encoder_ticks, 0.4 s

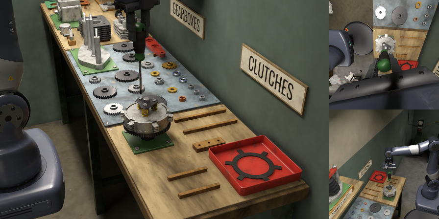R joints -18 14 82 0 84 -92, 431 122 317, 0 -1 -100, 94 34 -1, 32. Torso joints 478. Base. Camera 83 -880 715, 33 79 -51, 92 -39 0
1841,2210,2978,2045,3008,1006,32,478,0,0,2048

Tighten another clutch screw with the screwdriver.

1843,2207,2995,2048,2995,471,21,478,0,0,2048
